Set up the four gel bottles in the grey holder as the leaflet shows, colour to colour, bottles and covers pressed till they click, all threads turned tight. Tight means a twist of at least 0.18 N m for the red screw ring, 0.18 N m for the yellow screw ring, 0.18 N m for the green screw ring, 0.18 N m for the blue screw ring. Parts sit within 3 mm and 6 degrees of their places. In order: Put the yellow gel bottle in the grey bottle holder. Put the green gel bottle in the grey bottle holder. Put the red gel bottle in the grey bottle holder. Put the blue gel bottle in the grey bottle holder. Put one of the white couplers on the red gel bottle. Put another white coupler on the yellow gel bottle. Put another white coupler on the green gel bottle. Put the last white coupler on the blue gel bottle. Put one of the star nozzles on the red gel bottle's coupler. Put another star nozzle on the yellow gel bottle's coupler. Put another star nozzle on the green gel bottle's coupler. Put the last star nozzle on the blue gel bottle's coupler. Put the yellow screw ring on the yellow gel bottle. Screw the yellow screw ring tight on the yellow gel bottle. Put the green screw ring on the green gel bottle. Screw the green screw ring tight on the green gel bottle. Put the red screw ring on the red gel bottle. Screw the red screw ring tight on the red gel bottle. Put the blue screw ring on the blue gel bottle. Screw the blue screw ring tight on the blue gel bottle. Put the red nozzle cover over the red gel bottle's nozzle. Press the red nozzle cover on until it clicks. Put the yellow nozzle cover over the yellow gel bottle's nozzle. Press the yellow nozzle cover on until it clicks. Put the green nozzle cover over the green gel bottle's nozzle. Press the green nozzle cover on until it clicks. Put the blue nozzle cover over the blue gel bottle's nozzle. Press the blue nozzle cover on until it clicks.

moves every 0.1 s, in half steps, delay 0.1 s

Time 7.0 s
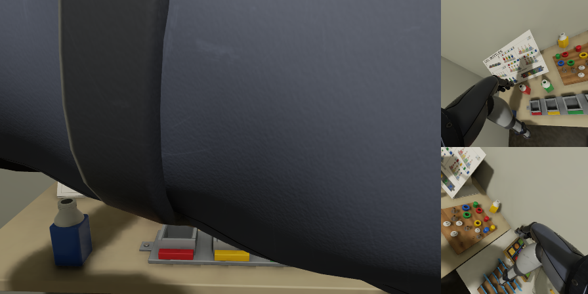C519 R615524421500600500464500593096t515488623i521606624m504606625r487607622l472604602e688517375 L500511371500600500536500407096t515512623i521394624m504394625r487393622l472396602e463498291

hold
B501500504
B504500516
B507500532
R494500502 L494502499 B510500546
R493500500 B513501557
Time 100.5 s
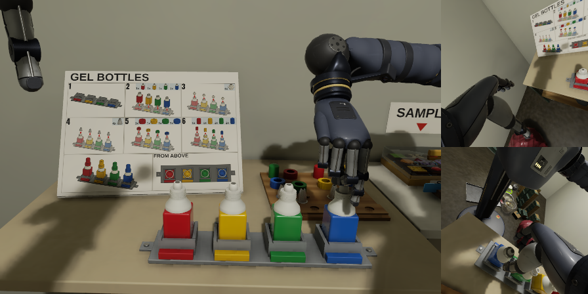C519 R553560379500600500502500400065t515500626i518595627m505565618r491541566l479539560e625516416 L456511327500600500574500433096t515512623i521394624m504394625r487393622l472396602e459498239

Rm502529502
hold
hold
hold
hold
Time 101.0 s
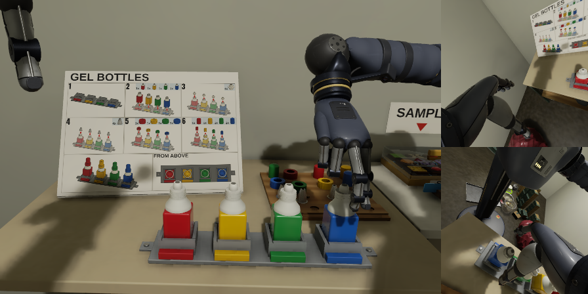C519 R553560379500600500502500400096t515488623i524604625m506606625r491541566l479539560e625516416 L456511327500600500574500433096t515512623i521394624m504394625r487393622l472396602e459498239

R499474506500502500500t500513502i500492501m500492500
R495454518500508500500t500516502i500488501m500488500
R487464546500520500500t500514501m500488500
R478488573500530500500t500509499i500496498m500488500
R476508589500534500500t500509499i500494499m500488500
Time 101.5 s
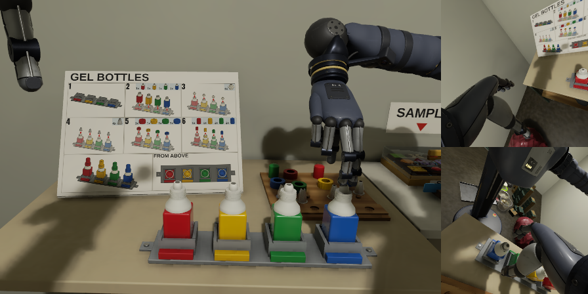C519 R550553389500600500489500401072t515505625i523592626m506592625r491541566l479539560e626514416 L456511327500600500574500433096t515512623i521394624m504394625r487393622l472396602e459498239

R476520592500536500500t500512500i500490500m500488500e504498500
R475524590500538500500t500513500i500489500m500488500
R473524588501538502500t500511500i500489500m500488500
R473526588503536501500t500507500i500489500m500493500
R475528587503536501500t500502500i500495500m500495500
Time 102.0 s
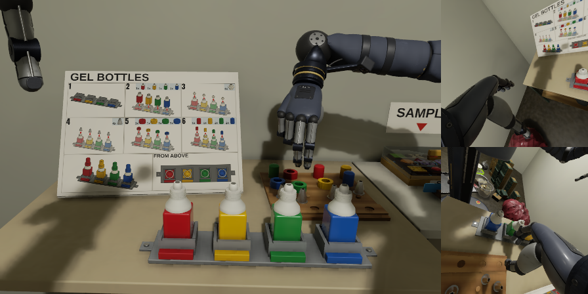C519 R543559413500600500455500411038t515521624i523576626m506573625r491541566l479539560e626516416 L456511327500600500574500433096t515512623i521394624m504394625r487393622l472396602e459498239

R477540579501532502500t500502500i500495500m500497500
R480552565500528500500i500498499r499500499l500500499
R487554539502518499500i500497500r499500500l500501500e484512501
R495548518t500502500i500498500m500498500r500500499l500500499
R499528506t500501500i500499500m500499500r500500501l500500501
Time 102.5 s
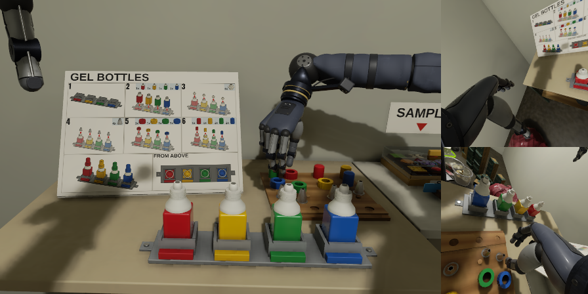C519 R539572428501600500438500422032t515523624i523570626m506570625r490541566l479539559e621519416 L456511327500600500574500433096t515512623i521394624m504394625r487393622l472396602e459498239

R500510500501500502500m500501500
Rt500499500m500501500
R501500497
hold
Rl500500499
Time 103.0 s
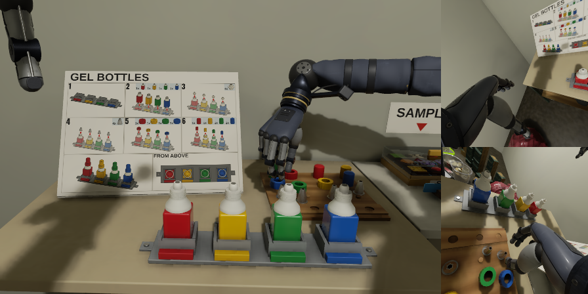C519 R539573428500600500438500422032t515523624i523570625m506570625r490541567l478539560e622520416 L456511327500600500574500433096t515512623i521394624m504394625r487393622l472396602e459498239

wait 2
R500520500
R501540502
R501546502
R498542501
R499534498
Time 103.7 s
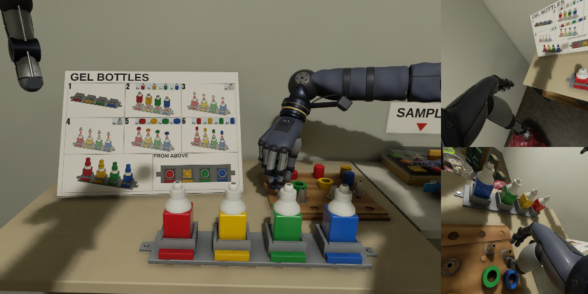C519 R539581428500600500438500422032t515523624i523570625m506570625r490541567l478539559e621524415 L456511327500600500574500433096t515512623i521394624m504394625r487393622l472396602e459498239

R500522500
R500510500
hold
hold
hold
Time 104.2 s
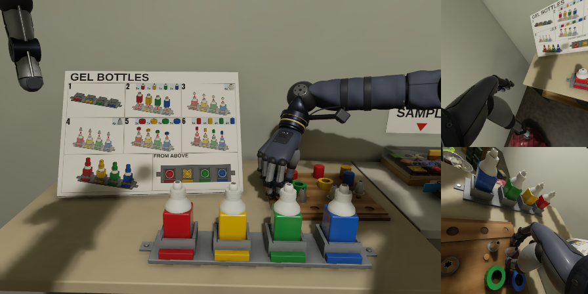C519 R539585428500600500438500422032t515523624i523570625m506570625r490541567l478539559e620525415 L456511327500600500574500433096t515512623i521394624m504394625r487393622l472396602e459498239

Rt500505500i500496500m500495500
hold
Rt500505500i500496500m500495500
Rt500505500i500495500m500495500
Rt500504500m500495500
Rt500504500i500495500m500495500
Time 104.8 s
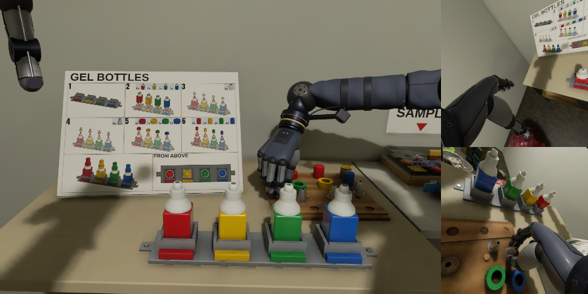C519 R539585428500600500438500422017t515531625i523563625m506562625r490541567l478539559e620525415 L456511327500600500574500433096t515512623i521394624m504394625r487393622l472396602e459498239

Rt500505500i500495500m500495500
Rt499500500i500495500m500495500
Rt500503499i500499499m500499499r500500499
Rt501508498i499498499m500498499r500500498
Rt502513496i499497499m500497498r500500497l501500497
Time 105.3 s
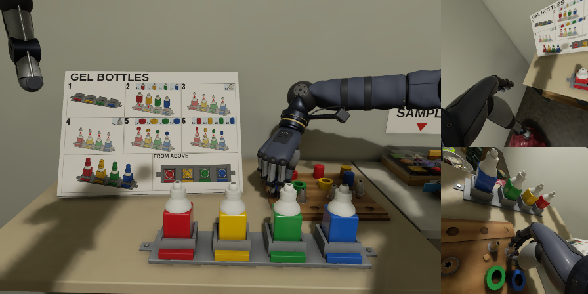C519 R539585428500600500438500422013t515531625i524560625m506559626r490540566l478539559e620525415 L456511327500600500574500433096t515512623i521394624m504394625r487393622l472396602e459498239

Rt501513496i499495498m500495497r500500497
Ri499493498m500494497r500500497
Rr500500497l501501498
Rr500500497l501501498
Rr500500497l500501498
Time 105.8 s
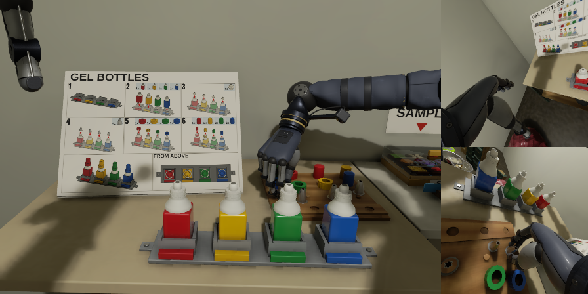C519 R539585428500600500438500422012t515533624i524560626m507559625r490540561l479540555e620525415 L456511327500600500574500433096t515512623i521394624m504394625r487393622l472396602e459498239

hold
R499490498m499494498r500501497l500500498
R496474498
R480460484r500501498l500501498e495480503
R456456461e479482504
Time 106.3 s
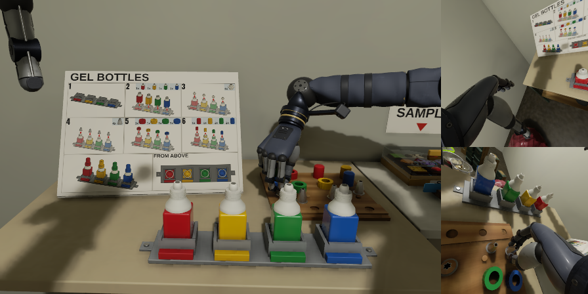C519 R537581427500600500438500422011t515533624i524560626m506559625r490541557l479540552e620523415 L456511327500600500574500433096t515512623i521394624m504394625r487393622l472396602e459498239

R439458446r500501499l500501499e464484504
R432458442
R432456442
R432456442r499501499
R432458442
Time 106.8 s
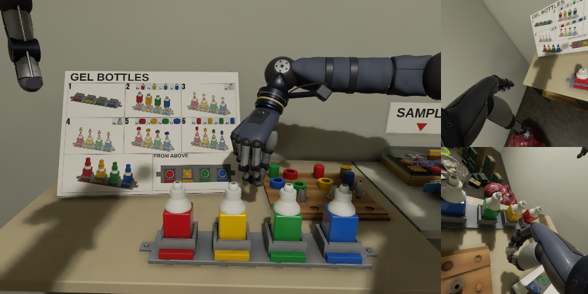C519 R519569411500600500438500422011t515533624i524560626m506559625r490542556l478541551e608520416 L456511327500600500574500433096t515512623i521394624m504394625r487393622l472396602e459498239

R432458442e442476495
R432458442
R433456443
R434456442
R433458443
